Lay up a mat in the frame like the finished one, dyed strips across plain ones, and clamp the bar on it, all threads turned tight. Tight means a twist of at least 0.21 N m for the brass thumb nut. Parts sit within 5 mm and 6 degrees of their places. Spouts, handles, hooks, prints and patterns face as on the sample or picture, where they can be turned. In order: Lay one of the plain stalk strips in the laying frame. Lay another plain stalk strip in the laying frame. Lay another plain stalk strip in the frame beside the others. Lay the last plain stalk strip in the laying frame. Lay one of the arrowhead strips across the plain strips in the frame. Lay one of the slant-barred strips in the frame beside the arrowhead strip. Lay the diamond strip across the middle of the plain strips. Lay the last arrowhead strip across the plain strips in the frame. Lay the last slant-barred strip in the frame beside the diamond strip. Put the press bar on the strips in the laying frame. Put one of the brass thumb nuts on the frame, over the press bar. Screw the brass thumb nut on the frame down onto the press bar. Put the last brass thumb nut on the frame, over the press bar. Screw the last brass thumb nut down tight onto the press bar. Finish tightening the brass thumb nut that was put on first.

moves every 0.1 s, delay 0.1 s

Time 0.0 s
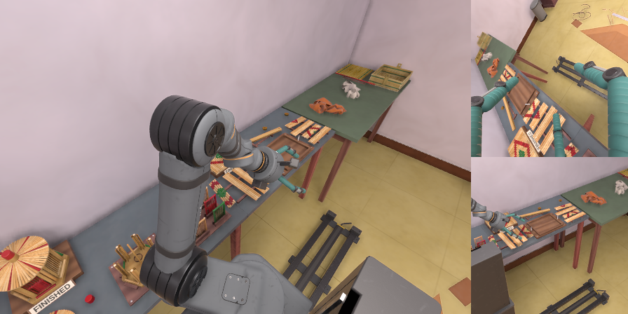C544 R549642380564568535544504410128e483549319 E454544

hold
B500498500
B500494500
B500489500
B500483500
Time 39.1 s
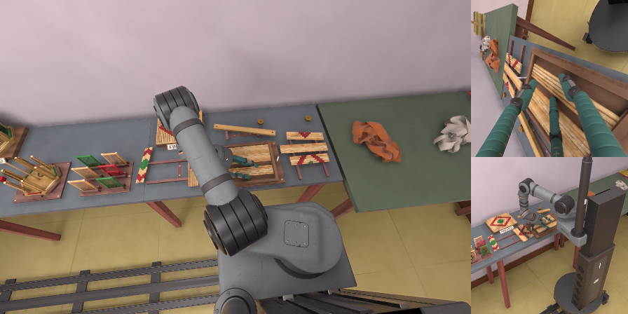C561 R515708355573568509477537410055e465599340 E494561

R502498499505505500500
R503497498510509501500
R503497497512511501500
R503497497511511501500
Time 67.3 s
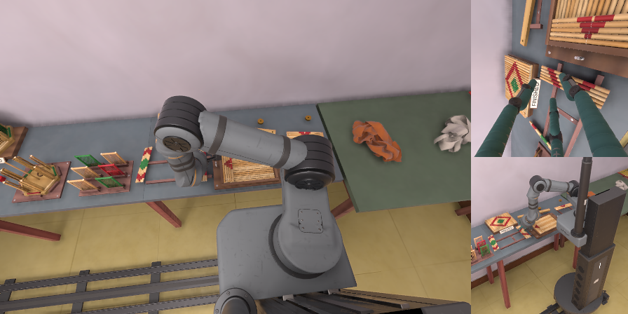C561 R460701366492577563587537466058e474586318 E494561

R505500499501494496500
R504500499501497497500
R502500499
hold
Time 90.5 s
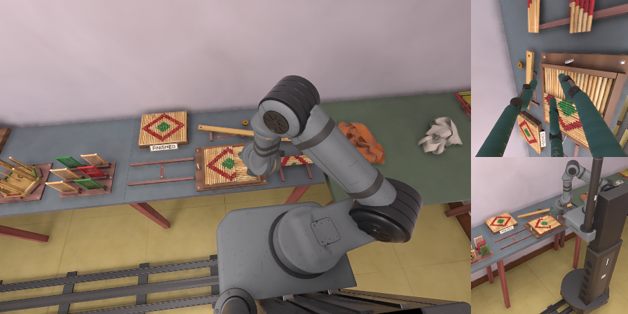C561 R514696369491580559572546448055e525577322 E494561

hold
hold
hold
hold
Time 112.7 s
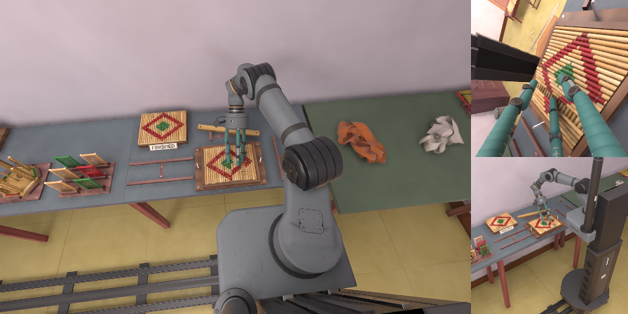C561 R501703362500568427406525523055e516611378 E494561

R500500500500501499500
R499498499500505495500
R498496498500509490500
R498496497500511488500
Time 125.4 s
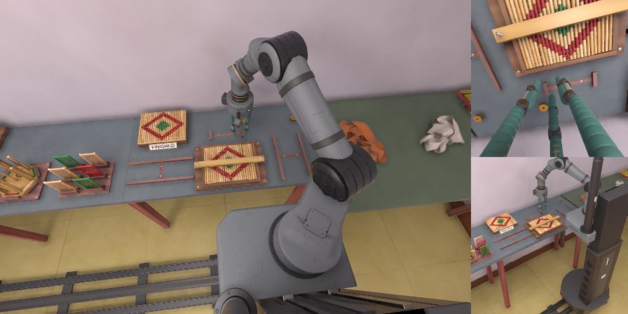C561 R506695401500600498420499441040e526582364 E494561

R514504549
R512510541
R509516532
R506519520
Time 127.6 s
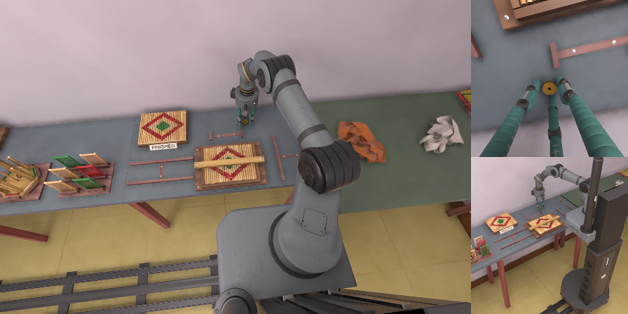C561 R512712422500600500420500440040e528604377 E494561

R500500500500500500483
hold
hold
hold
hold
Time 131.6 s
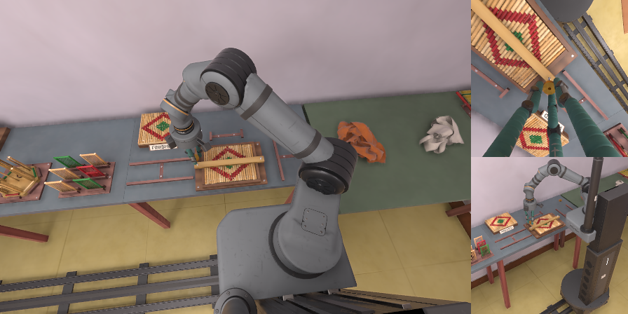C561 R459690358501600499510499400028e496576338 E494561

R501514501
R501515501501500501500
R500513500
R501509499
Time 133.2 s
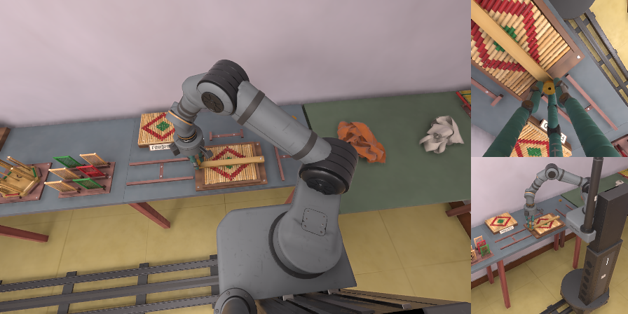C561 R460702358500600500510500400028e494583340 E494561

hold
hold
R500500500500522500507e504503498
R500500500500543500500
R500500500500552500500
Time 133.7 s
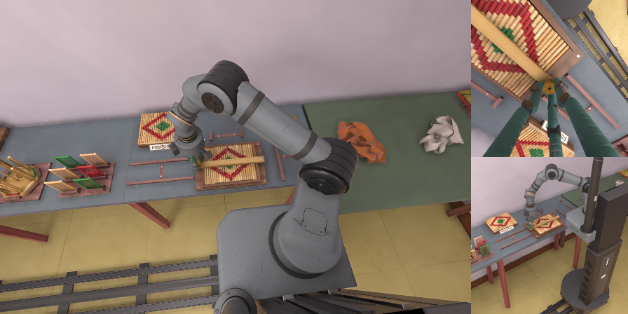C561 R460701359500600500488500401028e495584339 E494561

R500500500500552500500
R500500500500552500500
R500500500500551500500
R500500500500551500500
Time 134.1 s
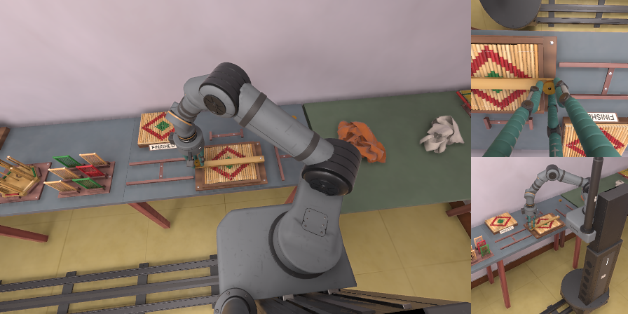C561 R460701359500600500422500437028e495584339 E494561

R500500500500552500500e504504499
R500500500500553500500
R500500500500552501500
R500500500500552500500
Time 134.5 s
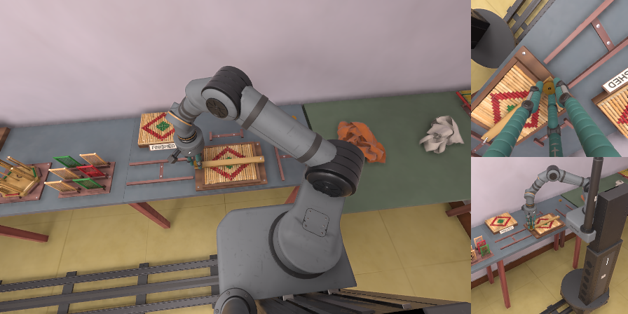C561 R460702358500600500400500509028e496586339 E494561

R500500501500552500500
R499500501500552500500
R499500501500552500500
R500500501500552500500
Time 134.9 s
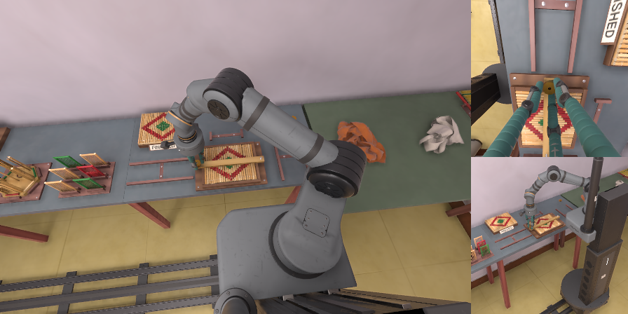C561 R460702358500600500435500576028e496587339 E494561

R500500501500552500500
R500500501500552500500
R500500501500549500510
R500500501500531500507
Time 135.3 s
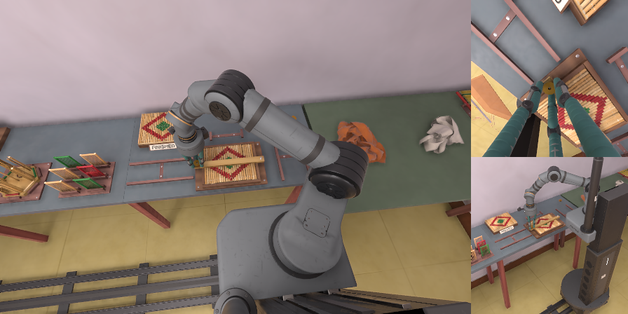C561 R460702358500600500506500600029e497588338 E494561

R500500501500512500500e504505497
hold
R500500500500496500500
R500500500500476500500
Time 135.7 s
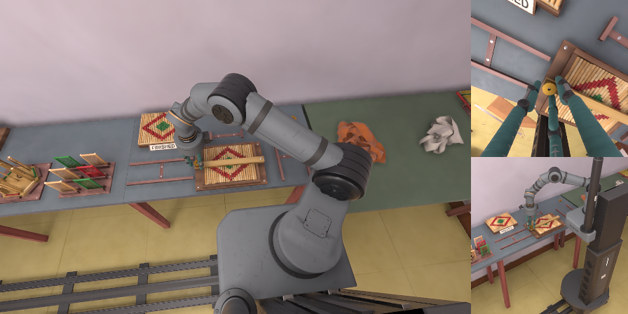C561 R460702359500600500525500597039e498589338 E494561

R500500500500455500500
R500500500500446500500
R500500500500445500500
R500500500500444500500
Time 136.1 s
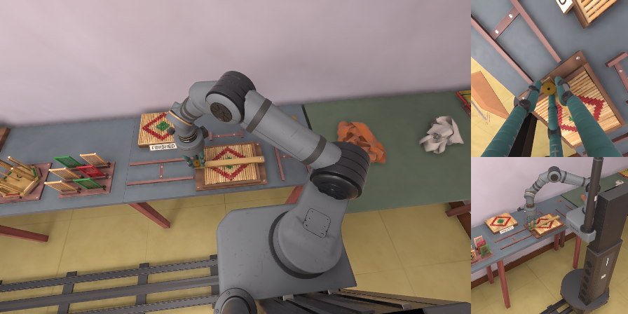C561 R460702359500600500462500593036e497587338 E494561

R500500500500444500500
R499500500500444500500e500498500
R500500500500444500500
R501500499500445500500
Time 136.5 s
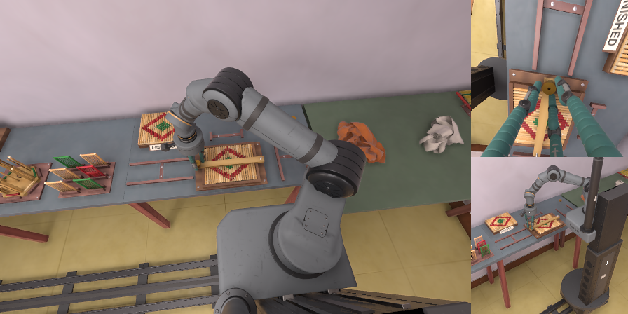C561 R460702359500600500406500534036e496586339 E494561

R500500500500445500500
R499500500500444500500
R500500500500444500500
R500500500500445500500
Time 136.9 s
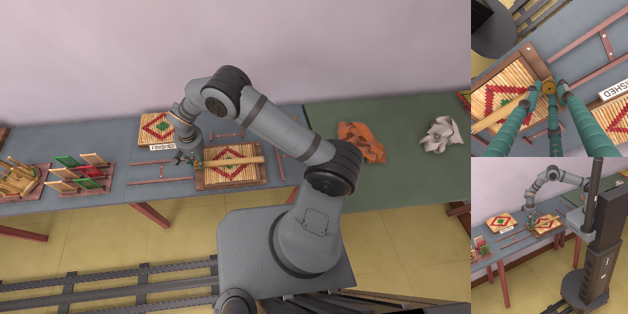C561 R460702358500600500411500454036e495585339 E494561

R501500500500444500500
R500500500500444500500e501500500
R500500500500444500500
R500500500500445500500
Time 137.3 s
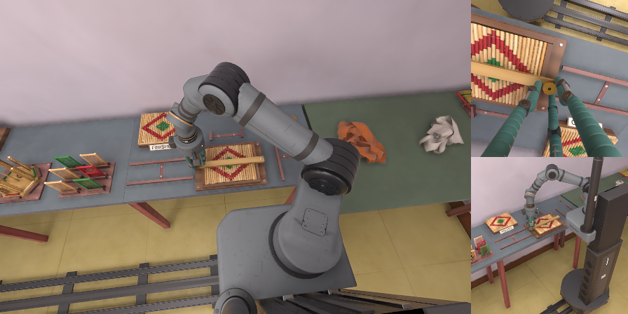C561 R460702359500600500474500403036e495584340 E494561

R500500500500444500500
R500500501500444500500
R500500500500444500500
R500500500500444500500
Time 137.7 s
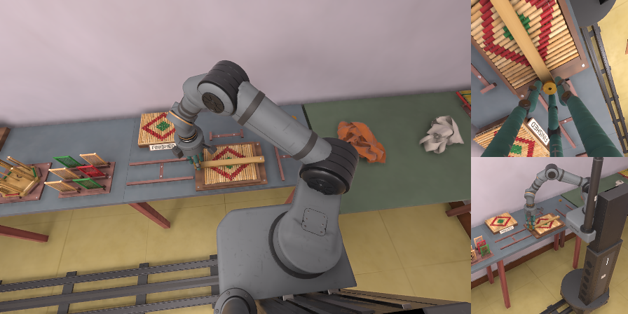C561 R460702359500600500554500416036e493583340 E494561

R500500500501448500500
R500500500501468500500
R500500500500488500500
R500500500
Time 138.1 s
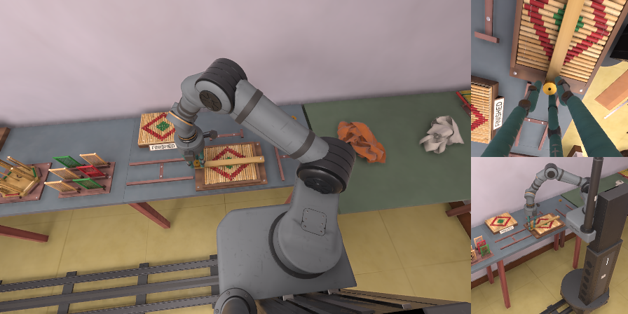C561 R460702359500600500592500461036e493582341 E494561

hold
hold
hold
R500500500500500500491
hold
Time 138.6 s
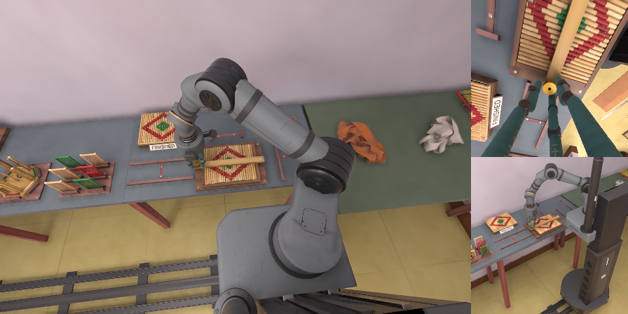C561 R460702358500600500592500461034e493582341 E494561

hold
hold
R500500500500513500500
R500501500500535499497e503504498
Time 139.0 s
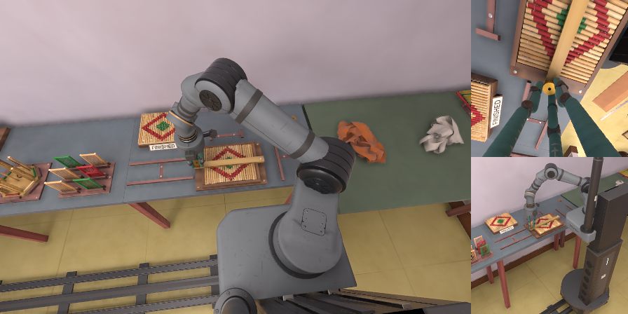C561 R460702358500600500589500455029e493582340 E494561

R500501500500550499500
R500501500500555500500
R500501500500555500500
R500501500500555500500
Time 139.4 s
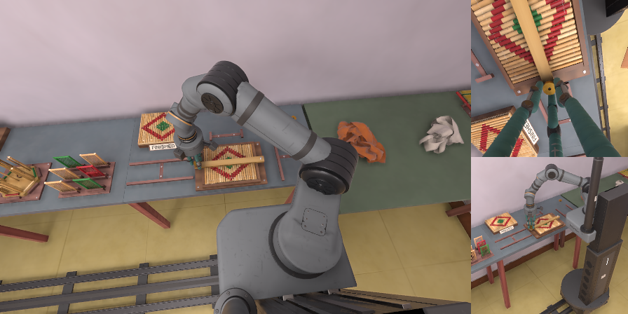C561 R460702359500600500533500405029e493584340 E494561

R500501500500556500500
R500501501500556501500
R500501501500556501500
R500501501500555500500e504504499
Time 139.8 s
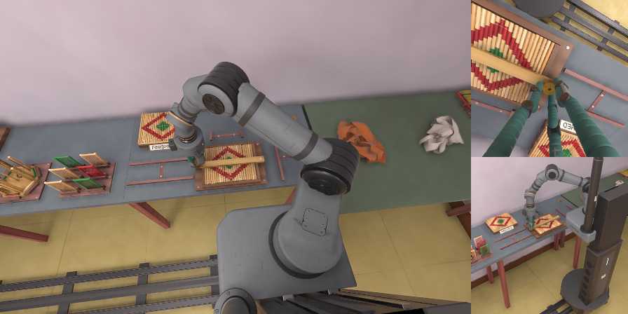C561 R460702358500600500452500412029e494584340 E494561

R499501501500555500500
R500501501500556500500
R500501501500556500500
R500501501500555500500
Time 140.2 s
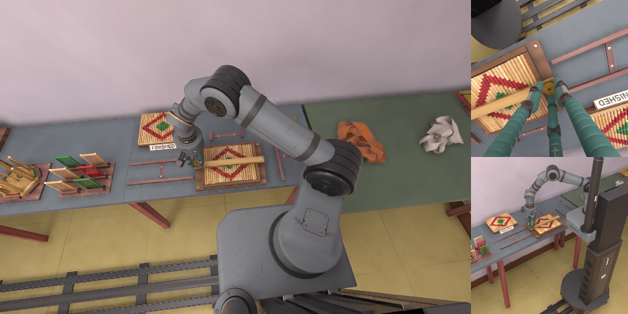C561 R460702358500600500403500476029e495585339 E494561

R500501501500555500500
R500501501500556500500
R500501501500556500500
R500501501500555500500
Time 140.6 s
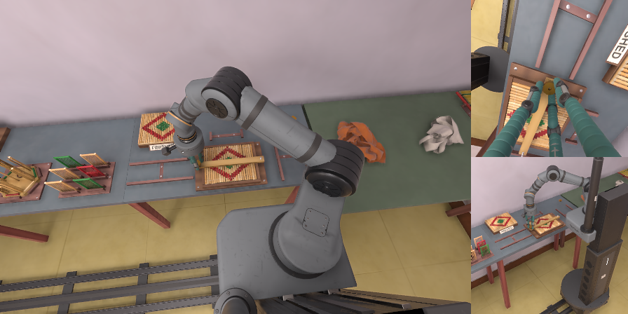C561 R460702358500600500416500555029e496586339 E494561

R500501501500555500500
R500501501500556500500
R501501501500555500500
R501501501500555500500
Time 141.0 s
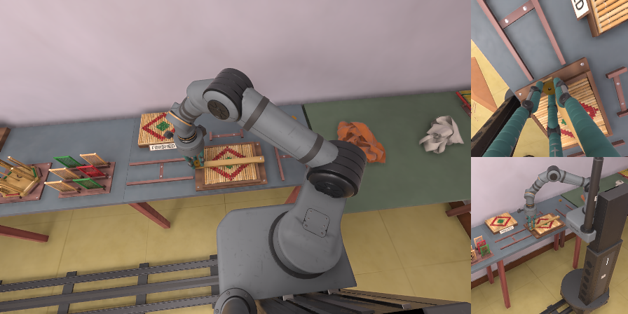C561 R459702358500600500483500598029e497587339 E494561

R501501501500544500507
R501501501500522500500
hold
Re504508496
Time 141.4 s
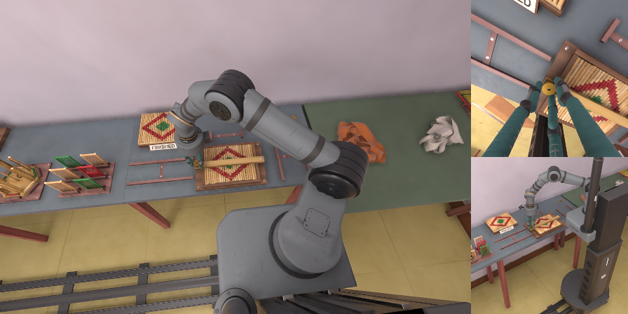C561 R460702359500600500523500597036e497588338 E494561

R499499499500487500500e505506496
R500499499500465500500
R500500500500449500500
R499501501500445500500
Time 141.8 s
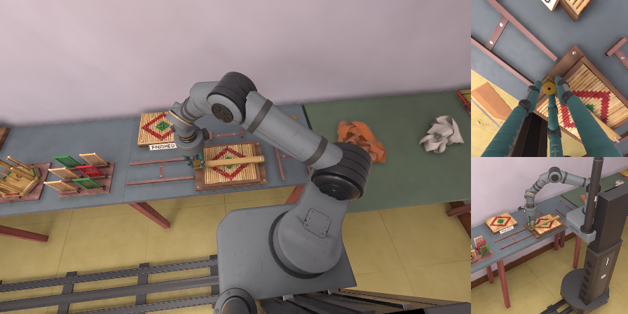C561 R460702359500600500479500598036e498588338 E494561

R500501500500445500500
R500500500500444500500
R500499500500444500500
R500500500500444500500
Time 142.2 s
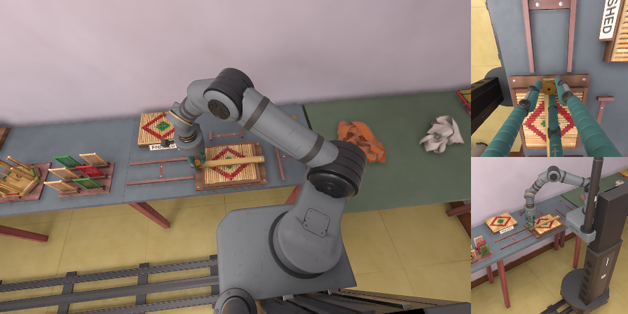C561 R460702359500600500414500551036e496586339 E494561

R500500499500444500500
R500500500500444500500
R500500500500444500500
R500500500500445500500e500499500
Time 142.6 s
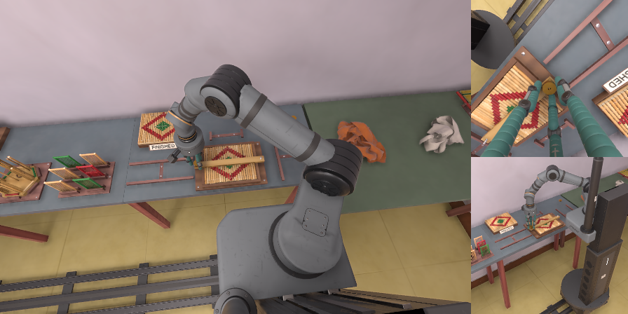C561 R460702358500600500404500470036e495585339 E494561

R500500500500444500500
R500500500500444500500
R500500500500444500500
R500500500500445500500
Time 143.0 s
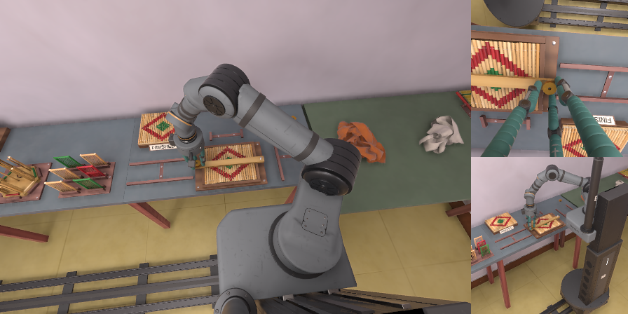C561 R460702358500600500457500409036e494584340 E494561

R501500500500445500500
R500500500500444500500
R499500500500444500500e499499500
R500500500500445500500
